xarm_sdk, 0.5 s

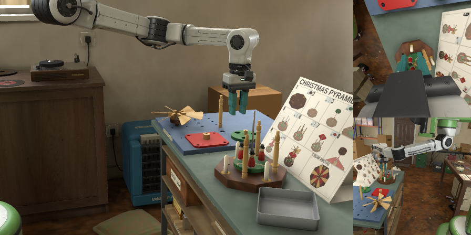R 874 80 187, 0 1 -100, 91 41 0, 26. Base. Camera 752 -1243 571, -5 95 -30, 100 6 1
arm.set_servo_cartesian([874.2, 79.6, 187.3, 180.0, -0.4, 114.0])
arm.set_gripper_position(239)
base.move(0.0, 0.0, 0.0)

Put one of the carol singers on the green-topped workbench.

arm.set_servo_cartesian([884.2, -2.4, 149.3, 179.7, -0.2, 124.1])
base.move(0.2, 0.1, 0.0)
